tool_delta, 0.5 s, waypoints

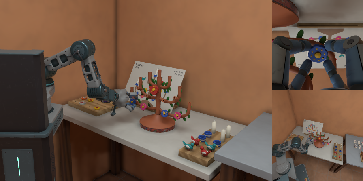R -13 591 1661, 58 40 71, -36 -65 67, 44, tips 0 -31 157, 32 0 157, 0 31 157, -30 0 157. Base. Camera 712, 1 30 95, 100 -2 0

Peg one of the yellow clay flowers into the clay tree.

R506505469502503500509t500496500i503500500m500505500r495500500 B500500500
